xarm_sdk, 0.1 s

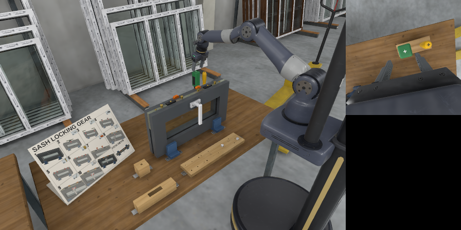R 765 13 1005, 25 1 -97, 5 -100 0, 64. Base. Camera -293 993 1629, 67 -47 -57, -61 -79 -6
arm.set_servo_cartesian([765.1, 13.4, 1004.6, 179.9, -14.7, 2.9])
arm.set_gripper_position(496)
base.move(0.0, 0.0, 0.0)

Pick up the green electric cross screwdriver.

arm.set_servo_cartesian([766.4, 14.4, 997.9, 179.9, -14.7, 2.9])
